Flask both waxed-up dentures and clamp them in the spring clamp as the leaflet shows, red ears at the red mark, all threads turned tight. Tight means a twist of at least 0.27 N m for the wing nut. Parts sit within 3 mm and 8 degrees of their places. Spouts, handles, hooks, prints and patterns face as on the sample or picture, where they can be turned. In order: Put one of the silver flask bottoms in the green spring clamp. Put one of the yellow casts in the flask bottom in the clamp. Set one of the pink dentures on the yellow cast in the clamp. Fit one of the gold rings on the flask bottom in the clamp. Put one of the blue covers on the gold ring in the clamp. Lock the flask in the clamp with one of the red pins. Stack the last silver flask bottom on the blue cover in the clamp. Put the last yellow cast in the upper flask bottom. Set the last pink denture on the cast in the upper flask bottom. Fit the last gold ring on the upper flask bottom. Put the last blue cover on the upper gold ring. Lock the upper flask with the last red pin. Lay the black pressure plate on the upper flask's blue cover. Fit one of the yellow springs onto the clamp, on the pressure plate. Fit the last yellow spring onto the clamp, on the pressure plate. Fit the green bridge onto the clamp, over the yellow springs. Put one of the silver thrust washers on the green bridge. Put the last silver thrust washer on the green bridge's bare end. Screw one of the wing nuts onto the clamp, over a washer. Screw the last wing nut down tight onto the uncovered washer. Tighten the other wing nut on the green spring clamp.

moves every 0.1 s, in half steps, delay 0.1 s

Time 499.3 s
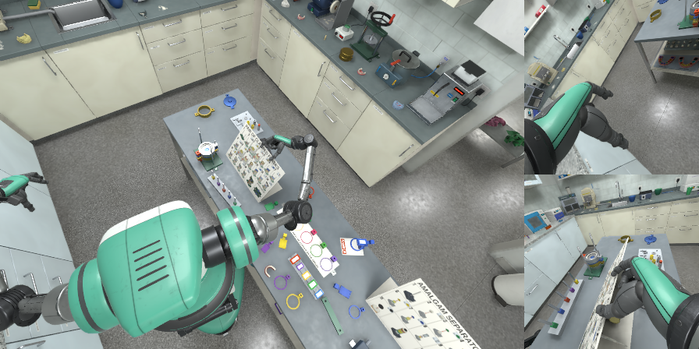C562 R532752413436567461446497584046t525505625i520589626m506544574r490540567l479539559e561734333 L318724336500600501502501400094t515508624i523401626m507398626r490460566l478461560e336723247

R504642500t490506500i495494500m500500499r500500498e482532495
R503508510500500502500t490509500i495486500m500500497r500500497l500500497
Rt490512500i495483500r500500497
Rt490512499m500500497r500500497
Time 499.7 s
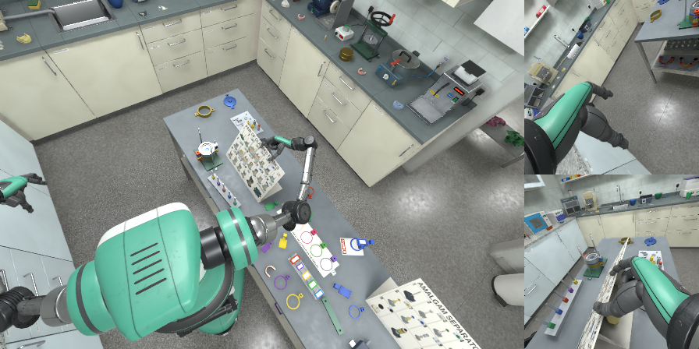C562 R533751413436567462446496584042t524508625i518586626m506544572r490540564l479539558e561734333 L318724336500600501502501400094t515508624i523401626m507398626r490460566l478461560e336723247

Rt492512499m500500497r500500497l501501498
Rm500500497r500500497l501501498
R502514502
R502512504t493507500m500500497r500500497l500500498
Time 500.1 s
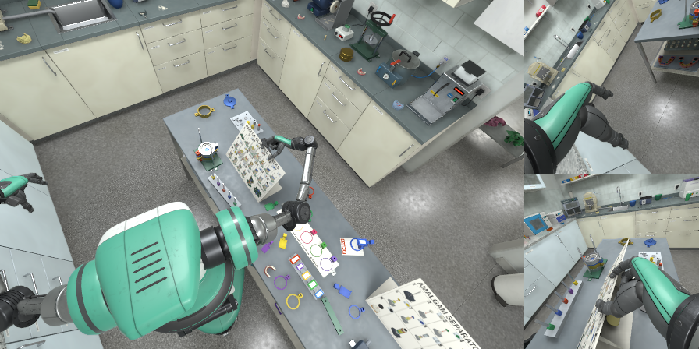C562 R532751413436567462446496584034t523513624i518581626m506544568r490540561l479540555e561735333 L318724336500600501502501400094t515508624i523401626m507398626r490460566l478461560e336723247

R502510504
R502508502m500500497r500501497l500500498
R502506502
R502504502m500501498l500501498
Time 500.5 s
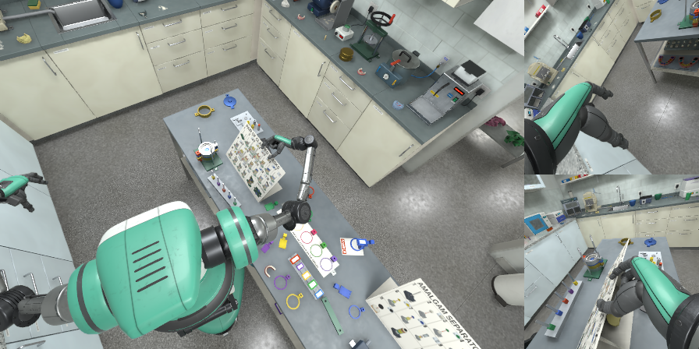C562 R532751413436567462446496584031t521515624i517578626m506544565r490541558l479540553e561735333 L318724336500600501502501400094t515508624i523401626m507398626r490460566l478461560e336723247

R502504502m500501498r499501499
R502502500
R500502500r500501499l500501499
R500500500t496503500i500499499r500501499
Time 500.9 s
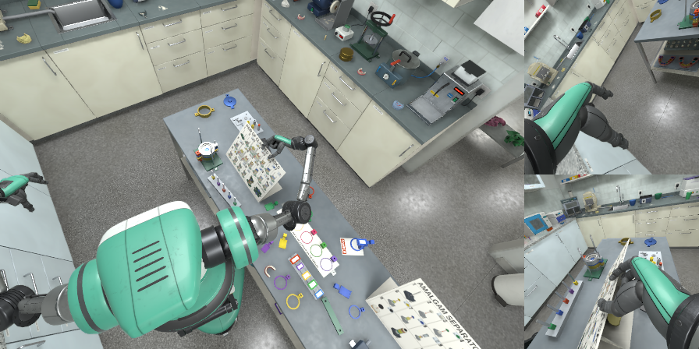C562 R532750413436567462446497584029t520516624i516575626m506545563r490542557l478541551e561734333 L318724337500600501502501400094t515508624i523401626m507398626r490460566l478461560e336723247

R508492507498502500500t496498500i499504500
R519478515494502498500t496496500i499506500m500500501l500500501
R533472524494500498500t497494500i499507500m500500502r500500502
R546478533496500498500m500499508r500498507l501498506
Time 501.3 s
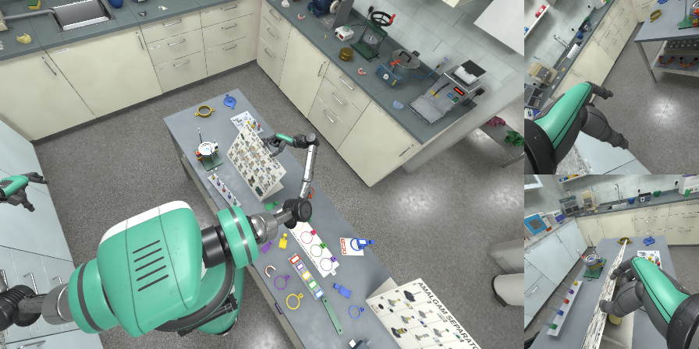C562 R535748415436566460446499584033t516514624i516579626m506545563r490542556l478542551e561733334 L318724337500600500502500400094t515508624i523401626m507398626r490460566l478461560e336723247

R550492533t499491500i499509500l501498505
R535500522498502498500t499493500m500500506
Rt500495500i500504500m500500505r500500502l500500502
Rr500500502l500500502
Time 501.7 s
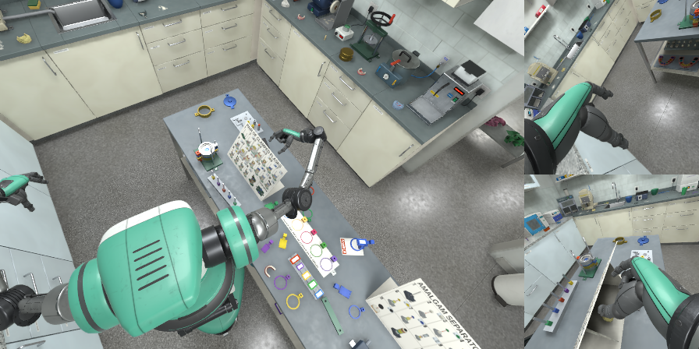C562 R543746421437566459447501584045t515506624i515589626m506544571r490540563l479540556e560724343 L318724337500600500502500400094t515508624i523401626m507398626r490460566l478461560e336723247

Rr500500502
R504500502r500500502l500500502
R513502509500504502500r500500502
R521504513
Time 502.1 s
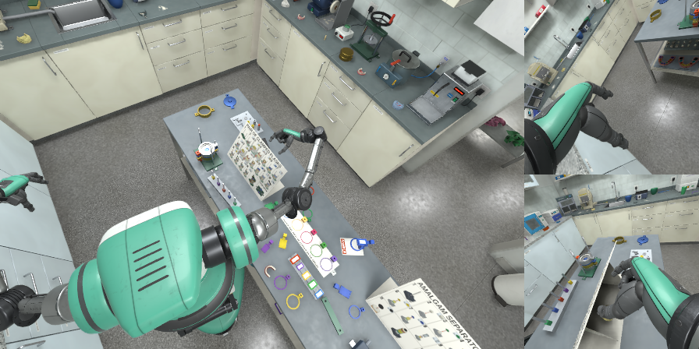C562 R544746421436566460447501585046t515505624i515588626m506544574r490540566l478540559e559724344 L318724337500600500502500400094t515508624i523401626m507398626r490460566l478461560e336723247

R521506511500504500500l501499501
R515504509500504500500
hold
hold
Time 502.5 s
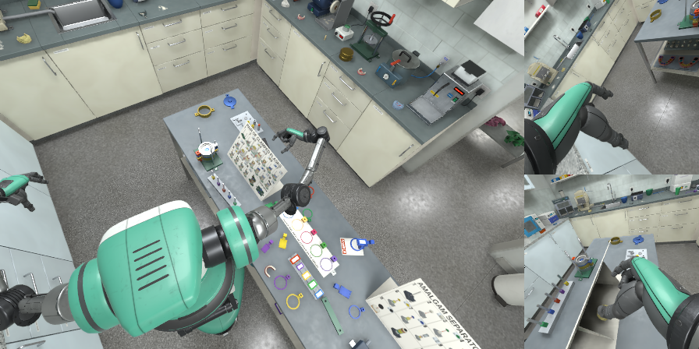C562 R547747423435565461449501586046t515505624i515588626m506544574r490540566l479539560e558722347 L318724337500600500502500400094t515508624i523401626m507398626r490460566l478461560e336723247

hold
R500502500 L500502500
R500512502e496516504 L500512500e500512500
R500528502e492538507 L500528500e498526500
R498544500498500500500e492556507 L500544502e496542500
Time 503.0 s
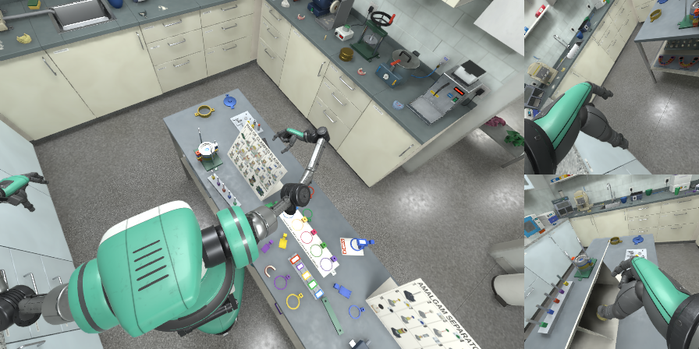C562 R547749423435565461449501586046t515505624i515588626m506544574r490540566l479539560e557725347 L318725337500600500502500400094t515508624i523401626m507398626r490460566l478461560e336725246

R498552502e492562505 L498554502e498548500
R500554502e492562505 L498556502e498550500
R500552500e494560506 L500552500498500500500e498548500
R500544498e496556504 L500544500e496544502
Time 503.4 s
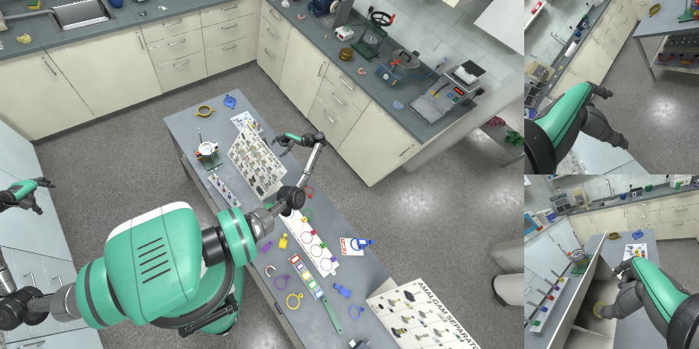C562 R546760424435565461450502586046t515505624i515588626m506544574r490540566l479539560e555738349 L318737337500600500502500400094t515508624i523401626m507398626r490460566l478461560e335736246

R500540500e496554504 L502540498e496544502
R500538500e498554504 L500538500e496546502
R498542500e496558504 L500542500e496548504
R498542500e496558504 L500542500e498550504
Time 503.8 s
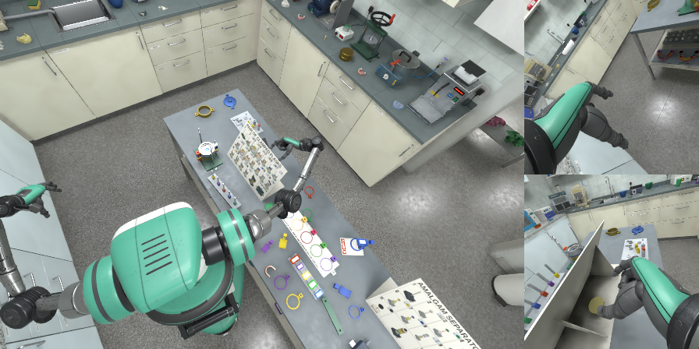C562 R547768423435565461450502586046t515505624i515588626m506544574r490540566l479539560e555746349 L318745337500600499502499400094t515508624i523401626m507398626r490460566l478461560e335743246

R500540500e494556506 L500538498e498550504
R500532498e494554506 L500530498502500500500e496544504
R500520498e495550508 L502520498e494536506
R500506498e496530506 L502506498
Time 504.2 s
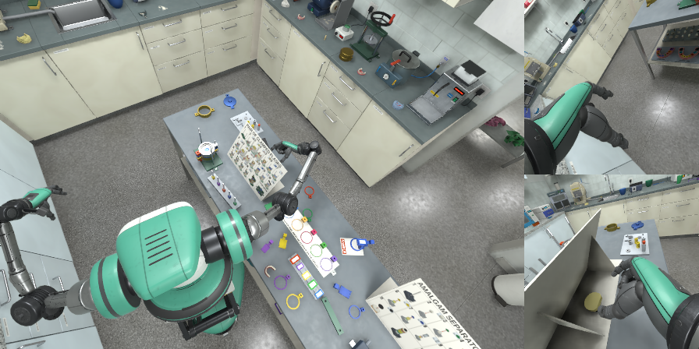C562 R546776423435565461450502586046t515505624i515588626m506544574r490540566l479539560e554758350 L318753337500600500502500400094t515508624i523401626m507398626r490460566l478461560e334753247

L500498498
R500496498502500500500
R502502498
hold
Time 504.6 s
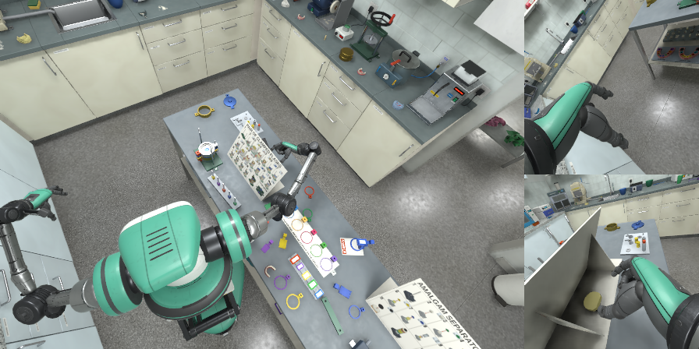C562 R546777423435565461450501586046t515505624i515588626m506544574r490540566l479539560e553762351 L318753337500600501502501400094t515508624i523401626m507398626r490460566l478461560e333755248

hold
Re515488489
Re529474480
R500500498e535466478
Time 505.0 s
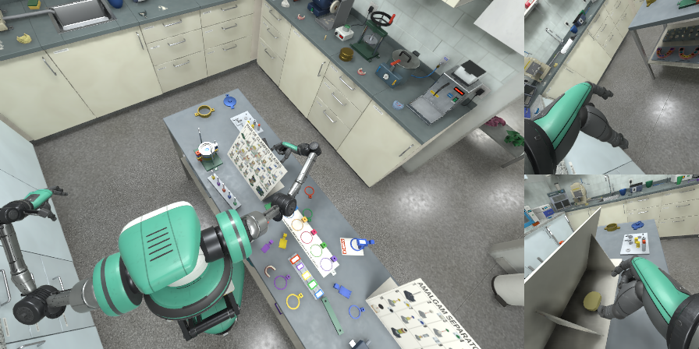C562 R547777423435565461450501586046t515505624i515588626m506544574r490540566l479539560e554761350 L318754337500600500502500400094t515508624i523401626m507398626r490460566l478461560e333755248

Re531464480
Re529462484
Re525458486
Re523456489
